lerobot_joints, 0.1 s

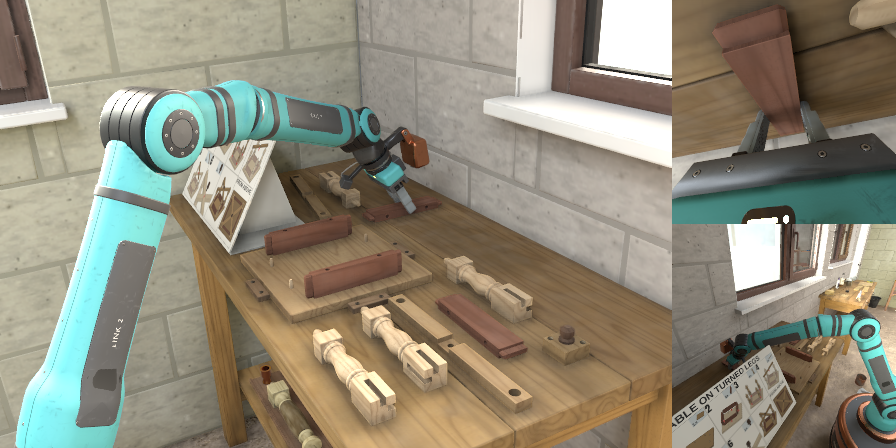R joints -41 26 82 -21 47 43, 807 569 20, 49 8 -87, -16 99 0, 44. Base. Camera 333 -767 570, 21 90 -39, 97 -25 -7
{"j1.pos": -40.8, "j2.pos": 26.3, "j3.pos": 82.4, "j4.pos": -20.7, "j5.pos": 46.9, "j6.pos": 42.8, "grip.pos": 40, "forward.pos": 0.0, "left.pos": 0.0, "turn_left.pos": 0.0}

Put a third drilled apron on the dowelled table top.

{"j1.pos": -39.2, "j2.pos": 24.0, "j3.pos": 83.5, "j4.pos": -13.2, "j5.pos": 46.2, "j6.pos": 31.0, "grip.pos": 30, "forward.pos": 0.0, "left.pos": 0.0, "turn_left.pos": 0.0}
